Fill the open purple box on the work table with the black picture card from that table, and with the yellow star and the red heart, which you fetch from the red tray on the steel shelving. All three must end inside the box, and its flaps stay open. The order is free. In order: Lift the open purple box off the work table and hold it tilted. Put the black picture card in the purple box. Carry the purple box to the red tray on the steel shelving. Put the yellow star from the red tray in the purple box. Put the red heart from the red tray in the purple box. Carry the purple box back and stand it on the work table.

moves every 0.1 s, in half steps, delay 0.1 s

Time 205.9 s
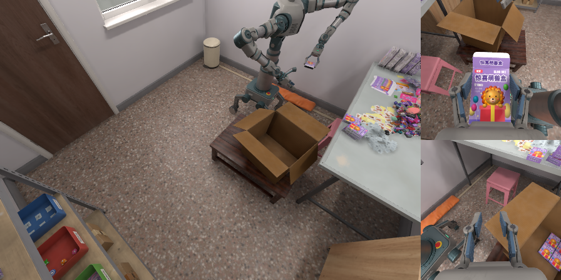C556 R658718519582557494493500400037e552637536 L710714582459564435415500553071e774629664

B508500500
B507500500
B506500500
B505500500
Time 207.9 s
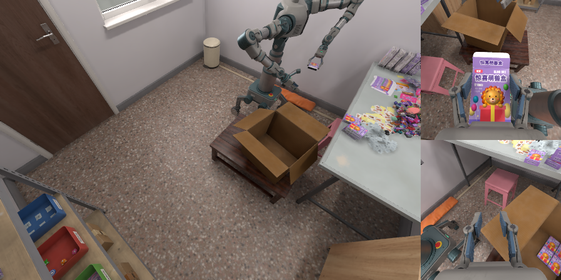C556 R663718515582557494493500400037e557637532 L715714578459564435415500553071e779629659

B504500499
B504500499
B504500500
B505500500
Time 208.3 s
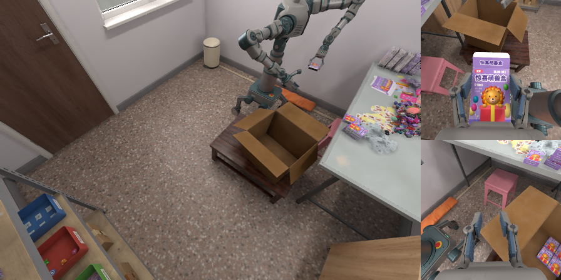C556 R664718514582557494493500400037e559637531 L717714576459564435416500554071e781629658

B505500500
B505500500
B505500500
B506500500
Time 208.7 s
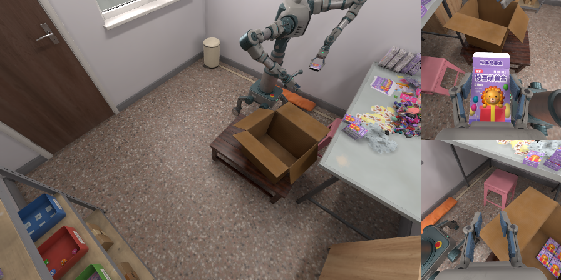C556 R666718513582557494493500400037e560637530 L718714575459564435416500554071e782629657

B506499500
B505499500
B505500500
B505500500
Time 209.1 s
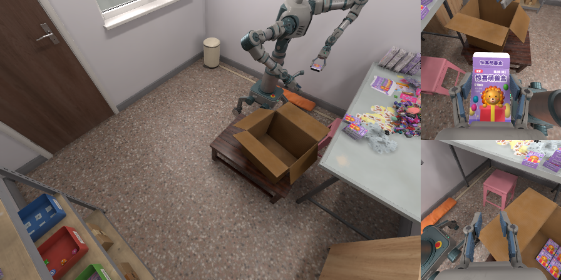C556 R667718511582557494493500400037e562637528 L720714573459564435416500554071e784629655

B506500500
B506500500
B506500500
B505500500
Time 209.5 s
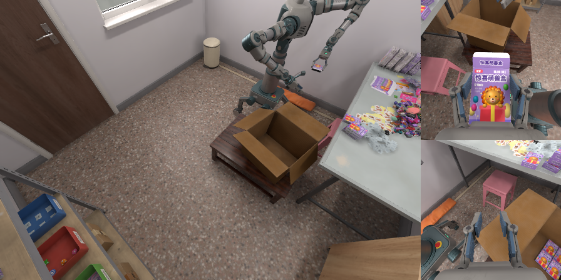C556 R669718509582557494493500400037e564637526 L722714572459564435416500554071e786629653

B505500500
B505500500
B505500500
B505500500
